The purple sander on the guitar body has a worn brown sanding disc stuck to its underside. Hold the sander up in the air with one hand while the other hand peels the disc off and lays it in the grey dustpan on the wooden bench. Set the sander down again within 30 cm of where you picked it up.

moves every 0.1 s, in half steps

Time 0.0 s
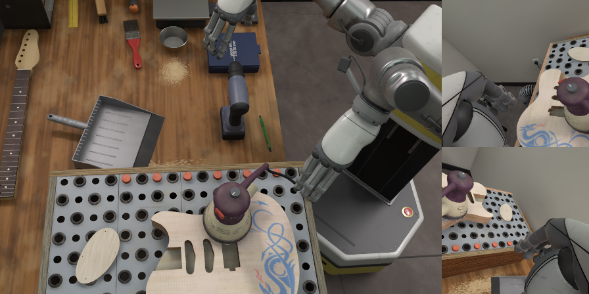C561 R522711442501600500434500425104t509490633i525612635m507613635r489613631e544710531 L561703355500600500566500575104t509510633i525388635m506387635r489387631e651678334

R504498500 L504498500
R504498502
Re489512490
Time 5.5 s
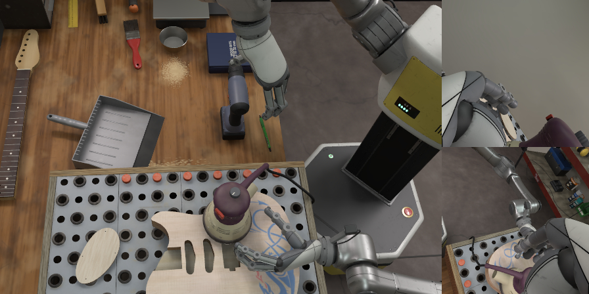C561 R530689393483597520563526427104t509490633i525612635m507613635r489613631e548662475 L536751340422500563563500578097t509505634i525393636m506392635r489392631e673772313

R508496502 L505496503
hold
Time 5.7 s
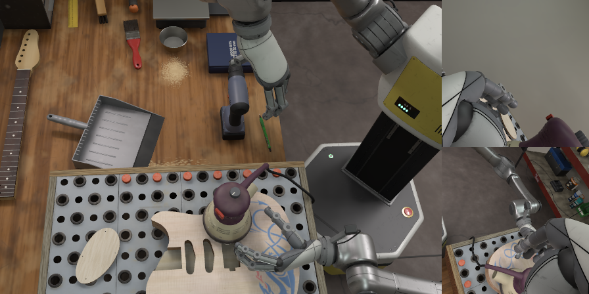C561 R530689393483597520563526427104t509490633i525612635m507613635r489613631e548662475 L536751340422500563563500578097t509505634i525393636m506392635r489392631e673772313

hold
hold
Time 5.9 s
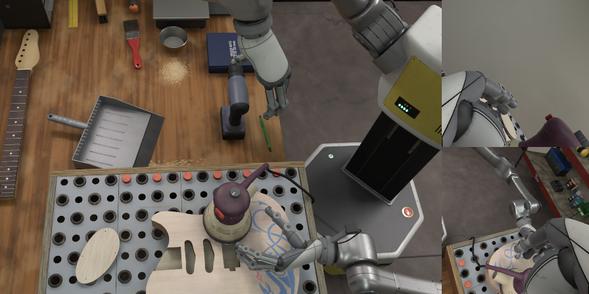C561 R531689394483597520563526427104t509490633i525612635m507613635r489613631e548662475 L536751340422500563563500578097t509505634i525393636m506392635r489392631e673773313

L493498510i500501500m500501500r500502500
L482498520499502502500t501497500i500504500m500505500r500505500
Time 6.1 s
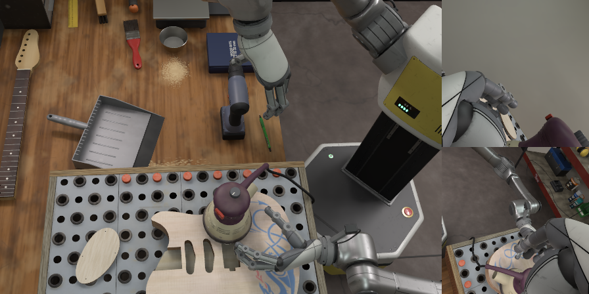C561 R531689393483597520563526427104t509490633i525612635m507613635r489613631e548662475 L535751341422500563563500578096t509505634i525393636m506392635r489392631e672773314

L467498533i500504500r500505500
L456498543i500504500m500505500r500505500
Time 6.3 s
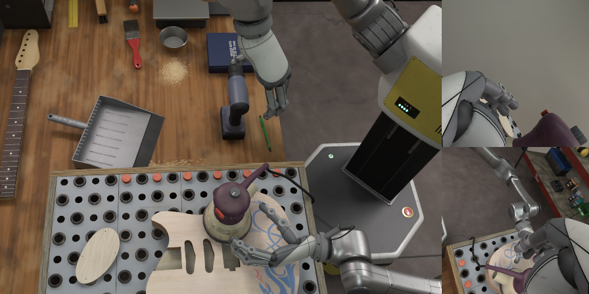C561 R531689393483597520563526427104t509490633i525612635m507613635r489613631e548662475 L532751344423500564564501577090t510503634i525396636m506396635r489396631e668773316

L451498543t500497500i500504500m500505500r500505500
L455496541t501497500i500504500m500505500r500505500
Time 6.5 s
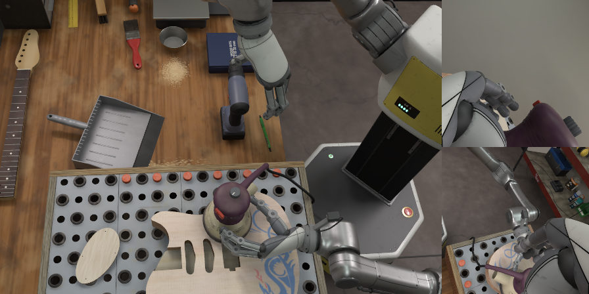C561 R530689394483597520563526427104t509490633i525612635m507613635r489613631e548662475 L526751349423500564564501577087t510502634i525399636m506399635r489399631e662774319

L457498540i500504500m500505500r500505500
R504498500 L460498539t500497500i500504500m500505500r500505500
